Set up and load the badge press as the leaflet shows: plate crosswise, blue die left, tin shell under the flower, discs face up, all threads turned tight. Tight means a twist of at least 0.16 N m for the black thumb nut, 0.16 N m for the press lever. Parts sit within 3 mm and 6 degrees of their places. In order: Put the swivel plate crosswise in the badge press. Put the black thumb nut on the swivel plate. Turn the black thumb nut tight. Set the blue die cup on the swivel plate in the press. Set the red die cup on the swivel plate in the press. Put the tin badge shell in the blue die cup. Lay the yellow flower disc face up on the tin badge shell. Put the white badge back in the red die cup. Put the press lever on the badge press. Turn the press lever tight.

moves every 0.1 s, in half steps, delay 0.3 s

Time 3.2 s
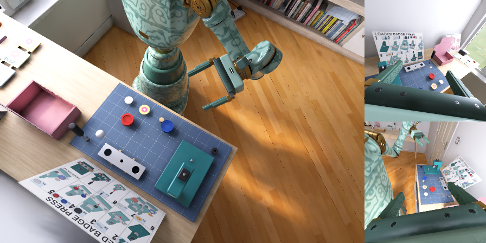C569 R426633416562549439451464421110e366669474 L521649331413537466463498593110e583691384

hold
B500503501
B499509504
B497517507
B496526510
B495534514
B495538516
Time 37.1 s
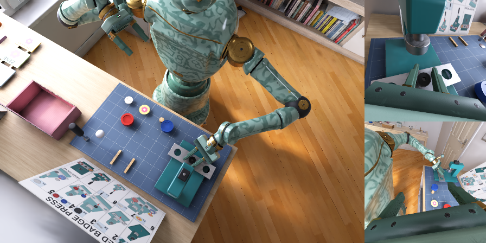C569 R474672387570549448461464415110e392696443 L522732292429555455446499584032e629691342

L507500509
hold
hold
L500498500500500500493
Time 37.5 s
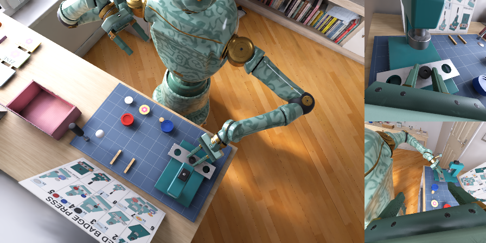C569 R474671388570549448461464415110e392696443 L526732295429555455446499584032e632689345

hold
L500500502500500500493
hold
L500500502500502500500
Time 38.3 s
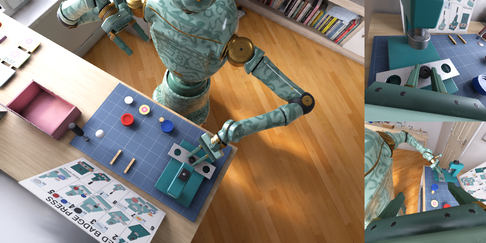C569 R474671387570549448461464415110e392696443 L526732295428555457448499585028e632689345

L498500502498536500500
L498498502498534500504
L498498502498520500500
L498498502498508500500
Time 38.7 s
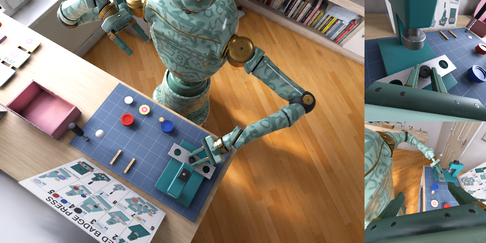C569 R474671388570549448461464415110e392696443 L526732295421555472466499594028e632688345

hold
hold
hold
hold
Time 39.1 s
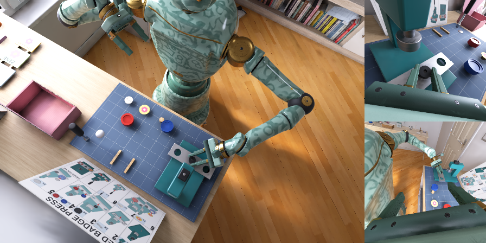C569 R474671388570549448461464415110e392696443 L526732295419555482478500598029e631689344

L500498502500502502510
L500498502500502502507
hold
hold
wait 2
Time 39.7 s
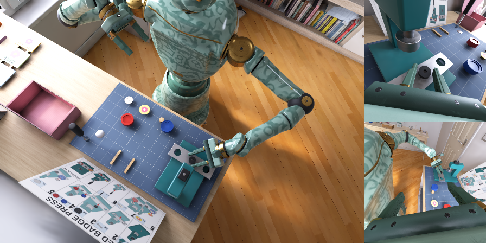C569 R474671388570549448461464415110e392696443 L526732295418554482478499598036e631689344

L502494500
L504484502500500500503
L503470506500504498500
L502462514500510498509
L490462529500516498500
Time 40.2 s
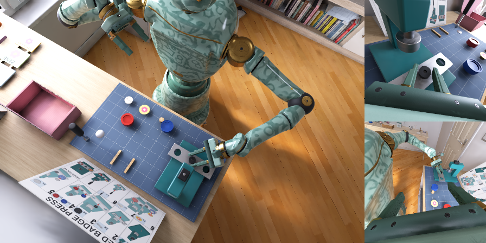C569 R474671387570549448461464415110e392696443 L526731295418554482479500598036e631689344

L476470545500522498516
L462490568500528496500
L450506583500532496508e479504477
L445514588500532496500
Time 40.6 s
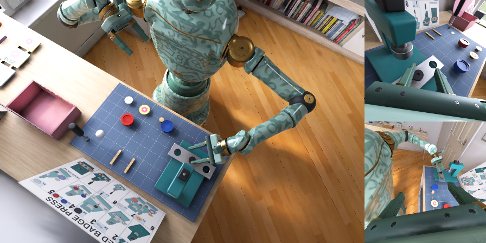C569 R474671388570549448461464415110e392696443 L525724300418556490488500599062e632687345

L445518590498532496500
L452520583498530496500
L459516570500524496500
L472508551500516498500
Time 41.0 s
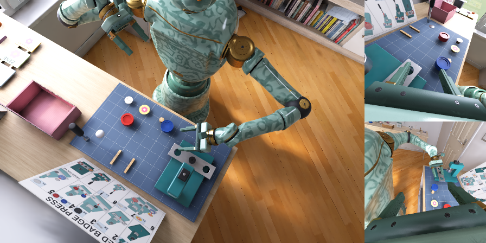C569 R474671388570549448461464415110e392695443 L514725318419558509511500599072e627688340

L482504532500510498500
L492502515500506500500
hold
hold
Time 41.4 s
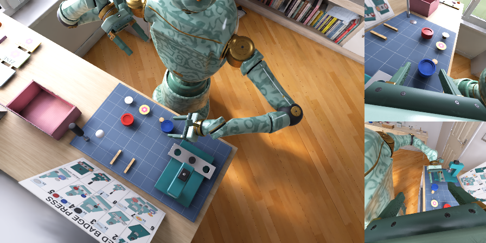C569 R474671387570549448461464415110e392695443 L506728332423560522527500596072e620692334

hold
hold
L496504502
L489510505
L483520508
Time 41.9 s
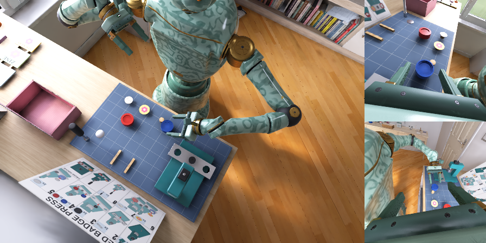C569 R474671388570549448461464415110e392695443 L505729333424560523529500596072e618692333

L477528509
L479528508
L485524506500500498500
L493518505
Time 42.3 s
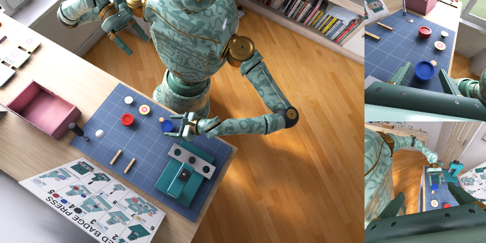C569 R474671388570549448461464415110e392695443 L502732334424560523529500596072e616694332

L498510504
L500504500
hold
hold
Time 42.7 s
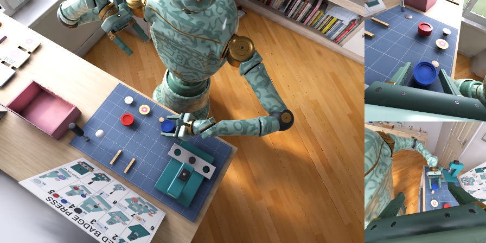C569 R474671387570549448461464415110e392695443 L499737335424561523529499596072e613696330

L502498502500500500460
L502498502500500500460
L500498500500500500460
L500498500500500500490
L500498500500500502490
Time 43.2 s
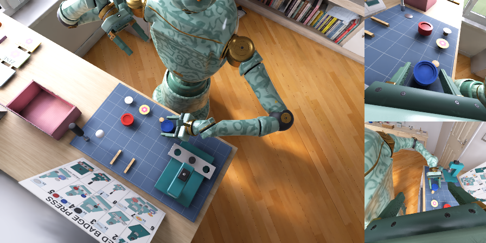C569 R474671387570549448461464415110e392695443 L499737335424561523529499596060e613697330

L500498500500500502490
hold
hold
hold
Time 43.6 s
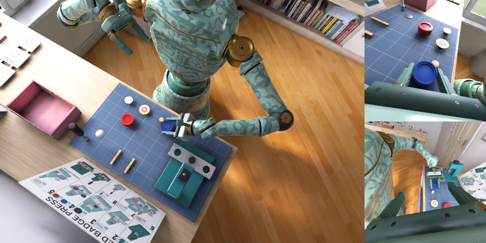C569 R474671387570549448461464415110e392696443 L499737335424561523529499596055e613697330

hold
L502494502
L504490500500498500500
L515482496500494500500
L531476490500490500500
L553474482500484500500
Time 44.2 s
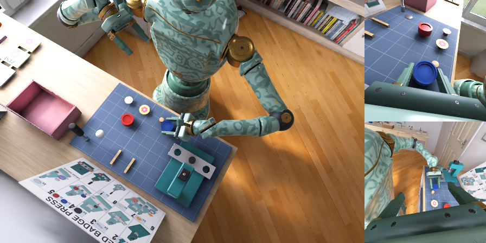C569 R474671387570549448461464415110e392695443 L499737335424560523529500596055e613697330

L570474472500478500500
L583476466500474500500
L589478460500470500500
L586482452500470498500
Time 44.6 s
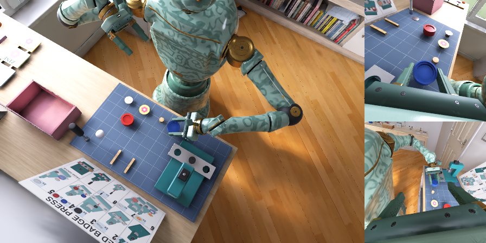C569 R474671387570549448461464415110e392696443 L506732332422560517521500598055e620693335

L582488441500470498500
L577492429500470500500
L576494423500470500500
L574496422500470500500
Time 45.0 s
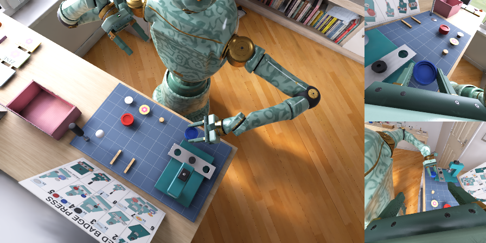C569 R474671388570549448461464415110e392696443 L527728322421561497496499600055e636685349

L572496422498470500500e515494526
L565496431498472500500
L555496442500476500500
L539498458500482500500
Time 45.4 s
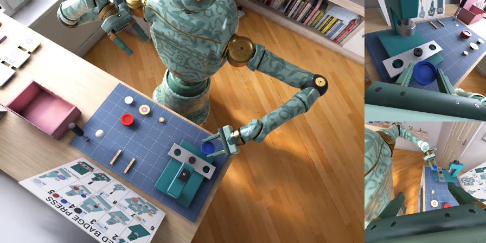C569 R474671387570549448461464415110e392696443 L544727305423561479473499596055e642680359

L521498476500490500500
L509498489
hold
hold
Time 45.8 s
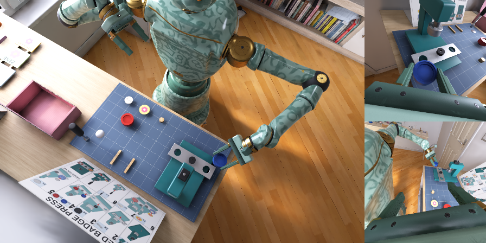C569 R474671387570549448461464415110e392695443 L554726293427561467458499591055e644679362

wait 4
L494498499
L485498494
L469500486
L458502483
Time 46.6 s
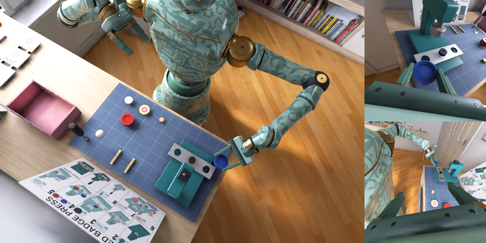C569 R474671387570549448461464415110e392695443 L555726292428561467458499591055e644679362

L454500480
L456500481500498500500
L469504486
L481506494
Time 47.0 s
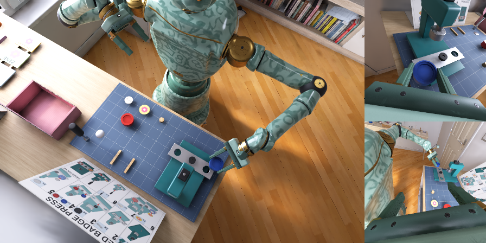C569 R474671387570549448461464415110e392695443 L549727289428561467458499591055e641681357

L492510497
L498512500
L500514502
L502516502
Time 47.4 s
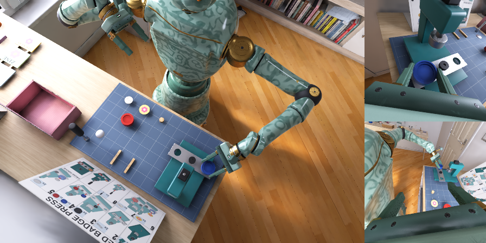C569 R474671387570549448461464415110e392695443 L541728286428561467457499590055e636684350

L502512500
L500506500
L500502502
hold
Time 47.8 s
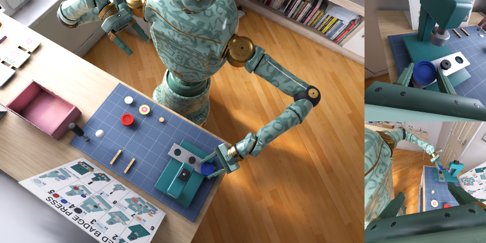C569 R474671387570549448461464415110e392695443 L541731286428561467457499590055e636685350

hold
hold
L500500500500500500513
hold
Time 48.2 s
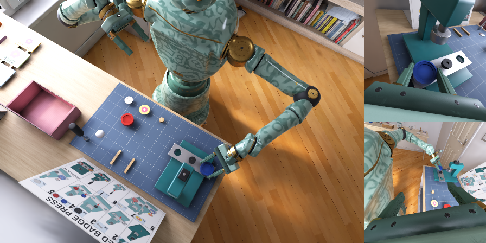C569 R474671388570549448461464415110e392695443 L541732286428561466457499590055e636685350

hold
hold
hold
hold
L504494502
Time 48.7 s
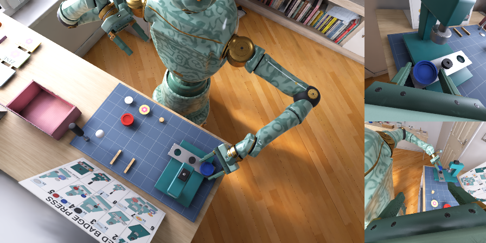C569 R474671388570549448461464415110e392696443 L541732286428561466457499590068e636685349

L503486504
L503472506
L499460510500502500500
L485460522500508500500
L468466534500512500500
L448480548500518500500
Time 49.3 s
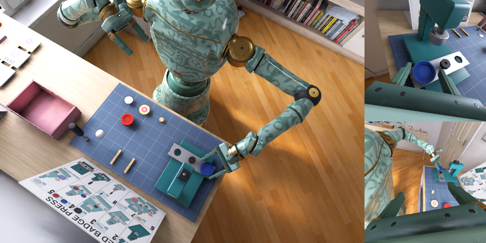C569 R474671387570549448461464415110e392695443 L542729287428561466457499590068e637684351

L430496562500522502503
L421506567500524502500
L419510571500526502500
L421512571500526502500e462514461
